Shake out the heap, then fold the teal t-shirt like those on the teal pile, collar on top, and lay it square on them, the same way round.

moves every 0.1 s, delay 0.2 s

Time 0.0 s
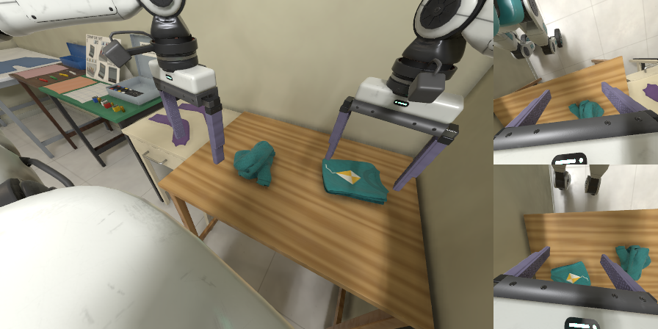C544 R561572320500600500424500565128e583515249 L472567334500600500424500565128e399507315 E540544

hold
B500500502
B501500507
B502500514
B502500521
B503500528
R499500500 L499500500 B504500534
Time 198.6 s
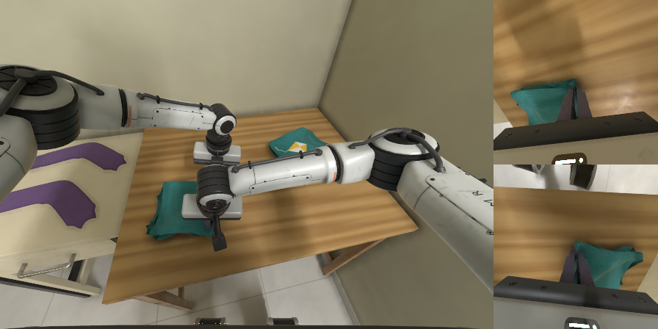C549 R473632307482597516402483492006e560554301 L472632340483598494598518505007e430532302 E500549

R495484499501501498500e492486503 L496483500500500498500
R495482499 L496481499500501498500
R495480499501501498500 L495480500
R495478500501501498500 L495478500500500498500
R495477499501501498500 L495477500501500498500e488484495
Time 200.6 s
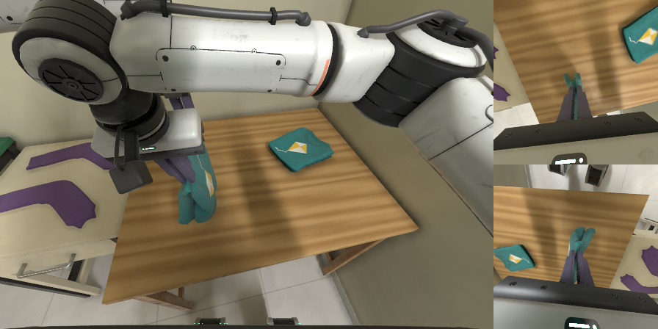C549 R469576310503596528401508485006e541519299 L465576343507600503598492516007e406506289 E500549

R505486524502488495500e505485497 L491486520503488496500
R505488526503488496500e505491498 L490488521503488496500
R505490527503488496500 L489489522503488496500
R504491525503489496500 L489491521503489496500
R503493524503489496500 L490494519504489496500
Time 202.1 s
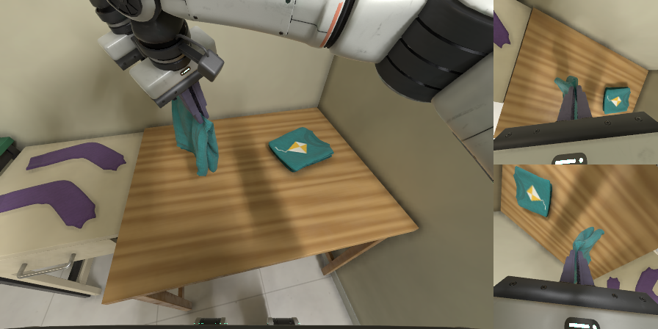C549 R473564345501591542430531436006e544513298 L450564370517595527570469564007e402506286 E500549

R500500512502495499500 L495499508502494499500
R499500510502495499500 L495500507501495499500
R499499506 L497500504
hold
hold
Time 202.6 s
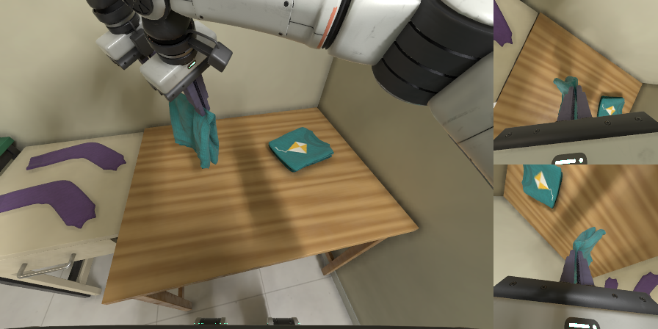C549 R472564351499589545437534431006e544513298 L447564374516594531563466570007e402507287 E500549

R500500500
hold
hold
hold
hold
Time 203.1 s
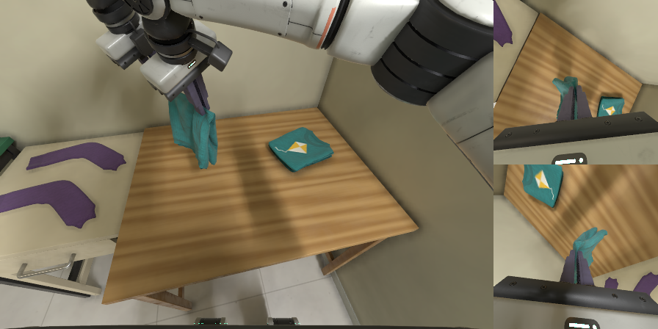C549 R472564351499589545436534431006e544513298 L447564374516594531563466570007e402506287 E500549

hold
hold
hold
hold
hold
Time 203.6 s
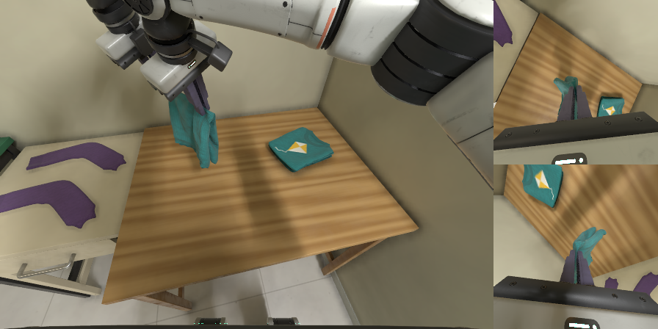C549 R472564351499589545436534431006e544513298 L447564374516594531563466570007e402506287 E500549

hold
hold
hold
hold
hold
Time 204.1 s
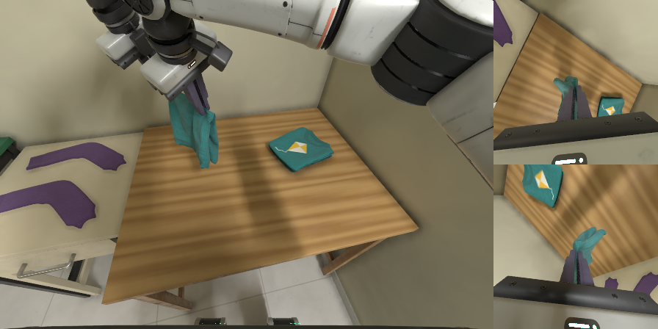C549 R472564351499589545436534431006e544513298 L447564374516594531563466570007e402506287 E500549

B500500497
B500500487
B500500473
R502500500 L502500500 B500500458
L503500501 B500500445
B500500436
R501500500 B500500431
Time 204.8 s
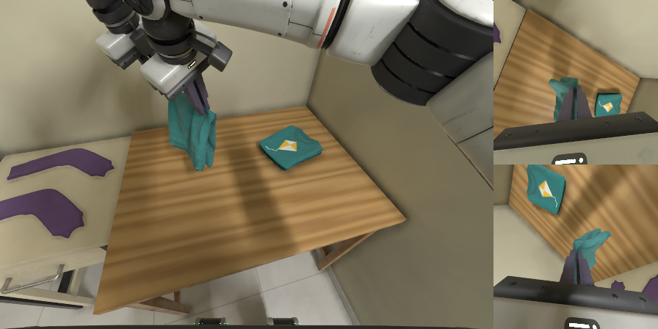C549 R473564351499589545436534431006e546513297 L448564374516594531563466570007e404507289 E500549

B500500429
B500500431
L500499500501500499500 B500500437
B500500447
B500500459
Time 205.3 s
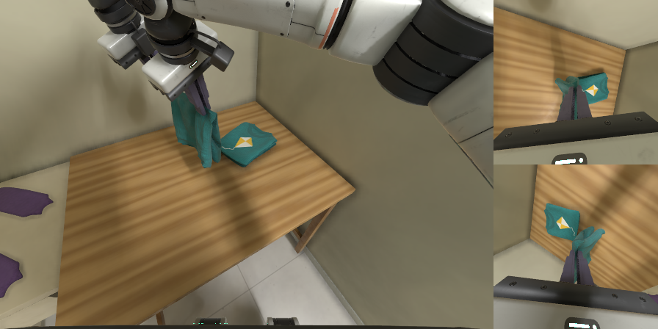C549 R473564351499589545437534431006e544513298 L448564374516594531563466570007e402507287 E500549

L499500499 B500500473
R499499500 B500500488
R498499500 L497500500
hold
hold
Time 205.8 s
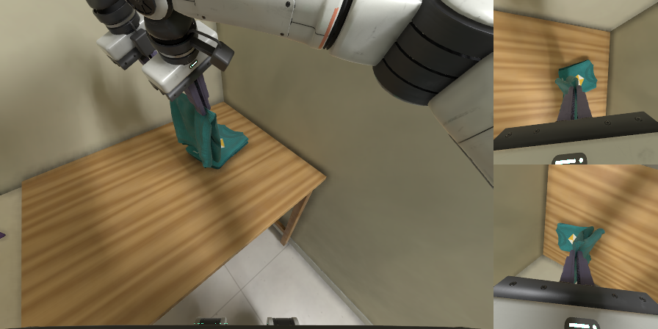C549 R472564351499589545437534430006e544513298 L447564374517594531563466570007e401507286 E500549

R501500500
hold
hold
hold
hold
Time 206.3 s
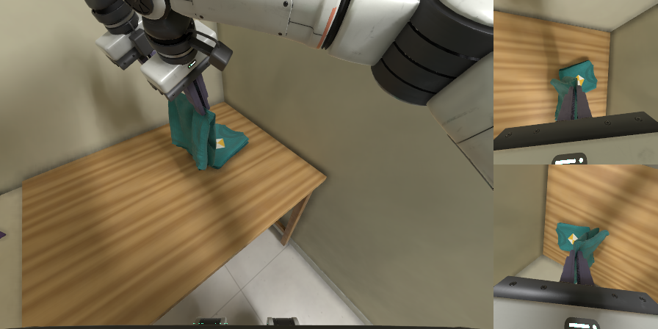C549 R472564351499589545437534431006e544513298 L447564374517593531563465570007e401507286 E500549

hold
hold
hold
hold
hold
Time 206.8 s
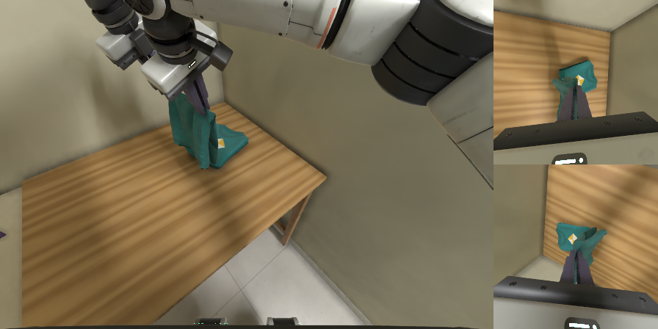C549 R472564351499589545437534431006e544513298 L447564374517593531563465570007e401507286 E500549

hold
hold
hold
hold
hold
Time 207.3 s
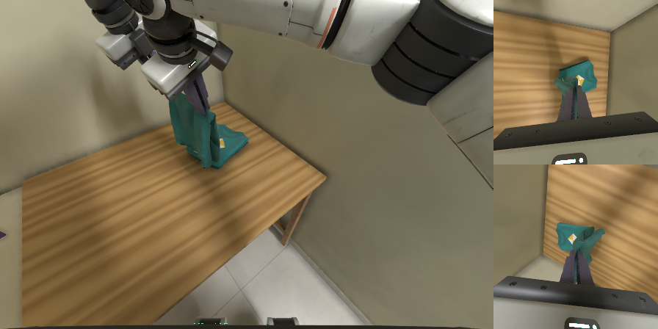C549 R472564351499589545437534431006e544513298 L447564374517593531563465570007e401507286 E500549

hold
hold
hold
hold
hold
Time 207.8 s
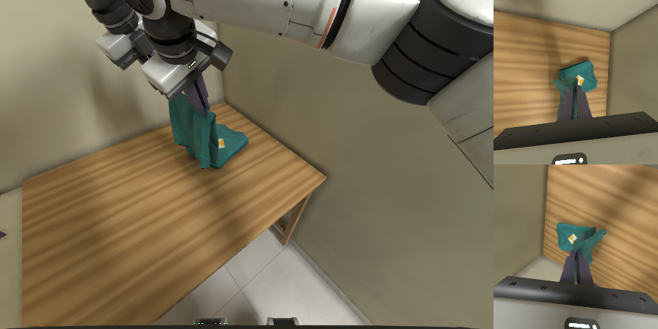C549 R472564351499589545437534431006e544513298 L447564374517593531563465570007e401507286 E500549

hold
hold
hold
hold
hold
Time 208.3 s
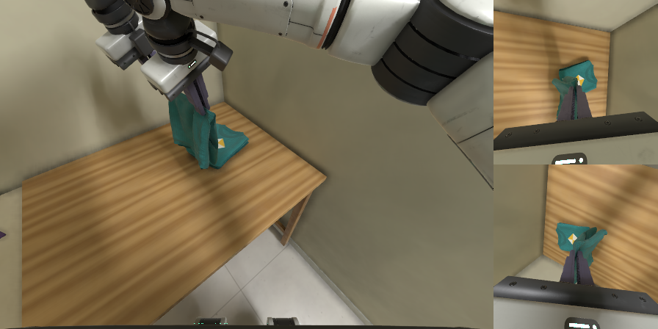C549 R472564351499589545437534431006e544513298 L447564374517593531563465570007e401507286 E500549

hold
hold
R502500504501500499500 L501500503501500499500
R503500509503499498500 L503500507503499498500
R505500514504498497500 L504500512504498498500
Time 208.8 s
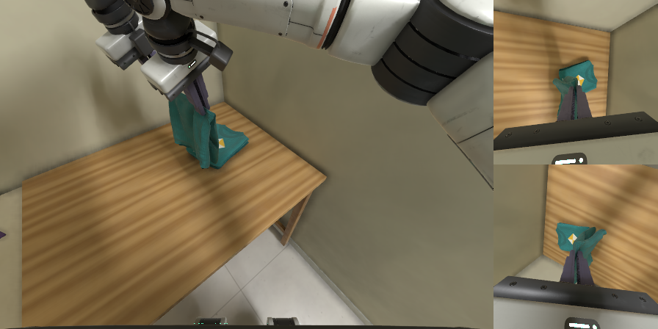C549 R472564351499589545437534431006e544513298 L447564374517593531563465569007e401507287 E500549

R507499517505498497500 L505500515505497497500
R509500521506497496500 L507500518506497496500
R511500525507497495500 L507500521507497495500
R512501528508497495500 L509500524508496495500
R513501529508496494500 L510501526509496495500
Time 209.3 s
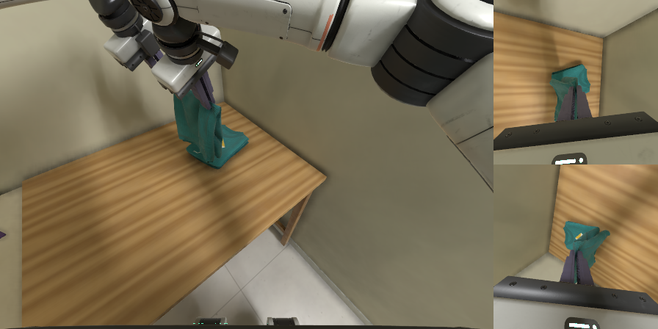C549 R476564360503585553442544431006e544514298 L450564382521589540558456569007e402509288 E500549

R513501531509496494500 L511502527510496494500e505504505
R514501532510496494500 L511502529510495494500
R515502532510495493500e503502502 L513501530510495494500
R516502533509495493500e503503502 L514502530510496494500
R516502533509497494500e502505502 L513503530510497494500
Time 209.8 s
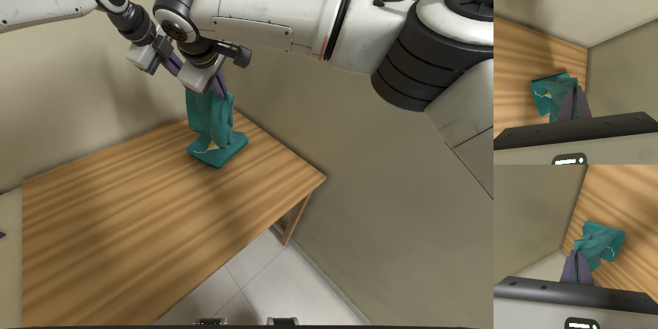C549 R483565377507575566453561436006e546516299 L456565397525579556546439564007e406513292 E500549

R515504532509499495500 L513503530509498494500
R515505530509499495500 L514505529509498494500
R515505528509499495500 L514506528509498495500
R514505526508499495500 L514505526508499496500
R513505524507499495500 L513505524507499496500
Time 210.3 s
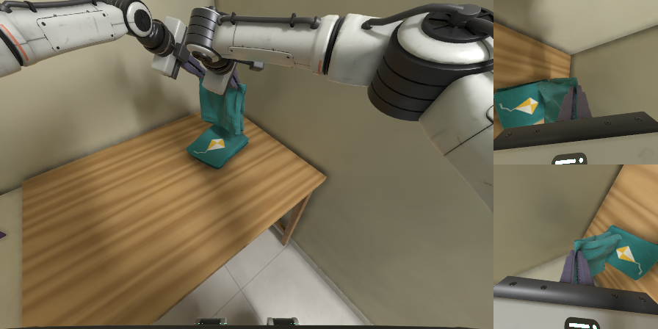C549 R492567394512562577464575445006e546521300 L463567413530565569536425555007e414522297 E500549

R511505521506499496500 L511505521507498496500
R509504518506499497500 L510504518506499497500
R508503514504499497500 L508503514505499498500
R506503510503500498500 L506502511503499498500
R503501505 L502501506
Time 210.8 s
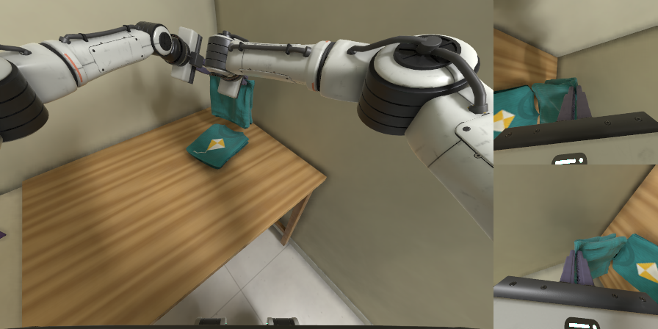C549 R498570406515552584471583454006e545526301 L470570424533555577530417546007e424530301 E500549

L500501502501500499500
L500500500
hold
hold
hold
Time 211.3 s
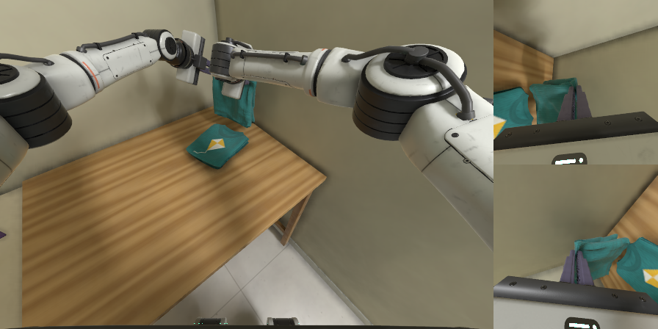C549 R499570408515550585471585455006e544527301 L471570426533552578528415545007e426532302 E500549

hold
hold
hold
hold
hold
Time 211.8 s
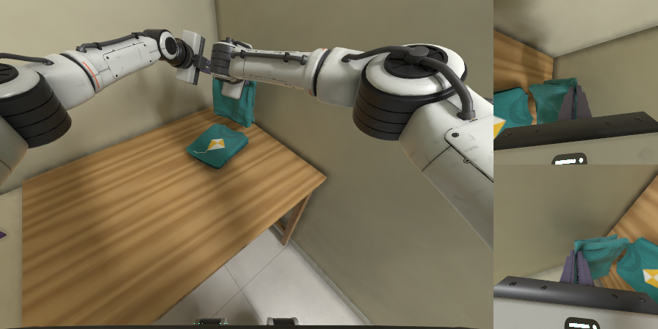C549 R499570408515550585471585455006e544527301 L471570426533552578528415545007e426532302 E500549

hold
hold
hold
hold
hold
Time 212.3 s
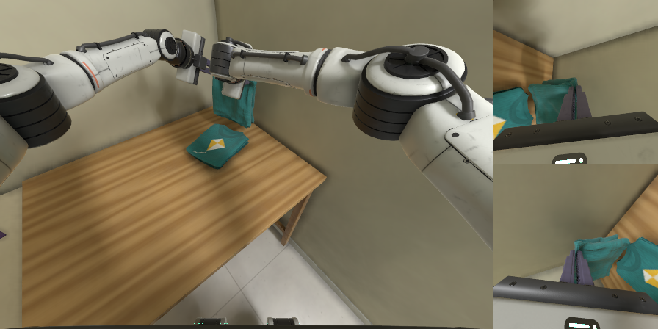C549 R499570408515550585471585455006e544527301 L471570426533552578528415545007e426532302 E500549

hold
hold
hold
hold
R500505500 L500505499
R500510499 L500510499
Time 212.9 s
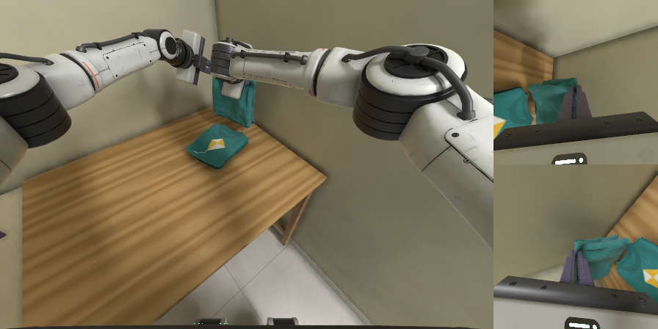C549 R499570408515550585471585455006e544527301 L471570426533552578528415545007e426532302 E500549

R500514498 L499514499
R500514498 L499514498500500501500
R499514497e501503499 L499515496499500501500
R498515496499500500500 L499515496
R498514495e498502500 L498515495e495500499
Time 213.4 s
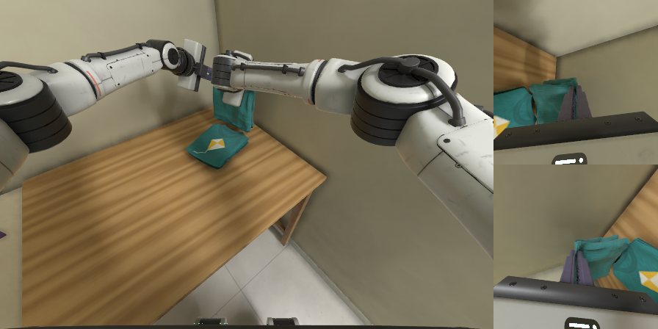C549 R499578407515550585471585455006e544529301 L471578425533553578529416545007e425534301 E500549

R498513494499500501500e501503501 L498513494
R496512492499499501500 L496511492499500501500
R495511490499499501500 L494511490498500501500
R493509487499500501500 L492509488498500501500
R490508485498500501500 L490508485498500501500
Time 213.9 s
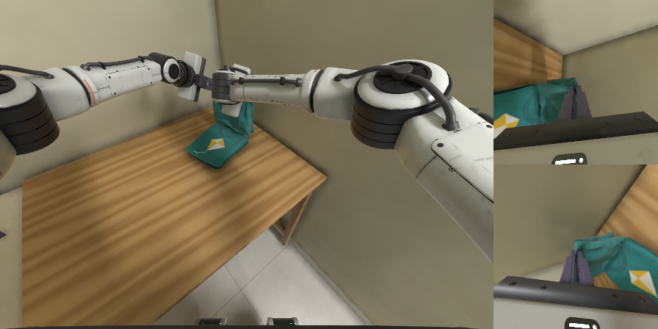C549 R497585403514552584470583453006e545531301 L468585421532555577530417547007e420534300 E500549

R488508482498500501500 L489507482498500501500
R487508480498500501500 L488509481498500501500
R487508480499499501500 L487509480498500501500
R487509481499499501500 L487509480498500501500e483486491
R489510482498500502500 L488510481498500501500e484492492
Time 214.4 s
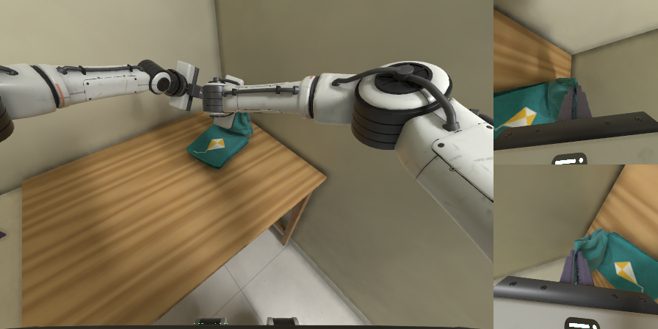C549 R490589393512555583469581450006e545532301 L462589411531558575531419550007e410528297 E500549

R489512482498500502500 L490511482498500501500e482503492
R489513483498499501500 L490513483498500501500
R489514484498499501500 L490513484498501501500
R490514485498500502500 L490514484497501501500
R491514485498500502500 L490515485497500501500
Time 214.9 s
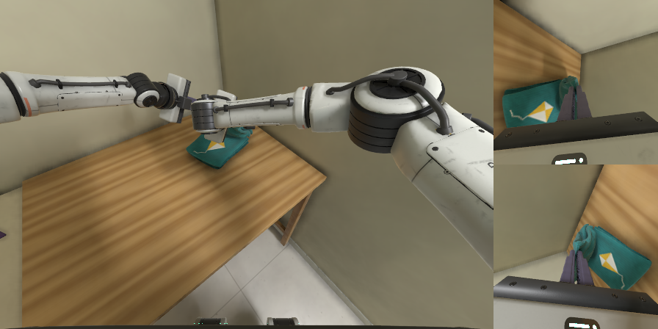C549 R484596383510558581467578447006e544534301 L456596401530562573533422552007e401528292 E500549

R491514485498500501500 L490516485498500501500
R491515486498499501500 L491516486498501501500
R491515486498499502500e495504500 L492515487497501501500
R492515487498500502500 L492515487497500501500
R492514488498500501500 L493514487498500501500e494500496
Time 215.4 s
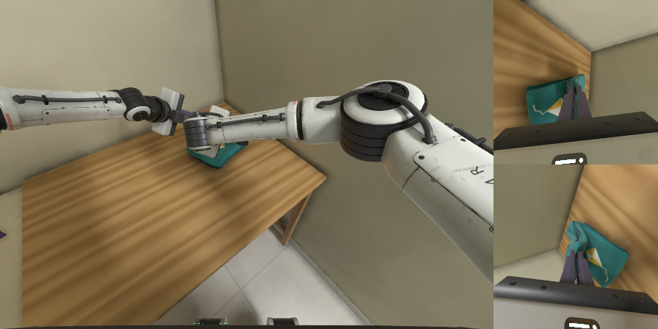C549 R480603375507562579465575444006e542536301 L451603394530566569535425556007e395528289 E500549

R493514488498499501500 L493513488498500501500e495500497
R493515489498499502500 L493514489497501501500
R494515490498499502500 L493516490497501501500
R494513491498500502500 L494514491498500501500
R494512491498500501500 L495513491498500501500
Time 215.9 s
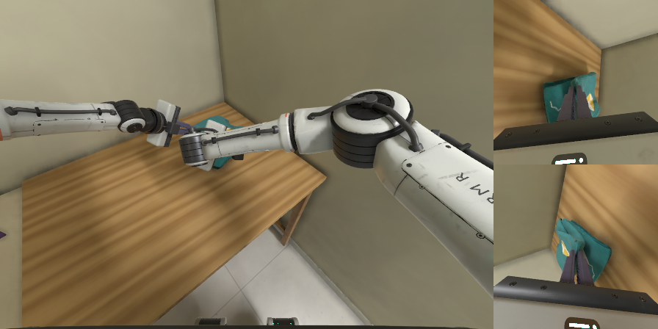C549 R476611370505564577463573442006e540540300 L448611388529569567537428558007e392531287 E500549

R495511492498500501500 L495511492498500501500
R496512493 L495511493498500501500
R496511494499499501500 L496511494
R496509495499499501500 L497509495499500501500
R498505496 L498505497
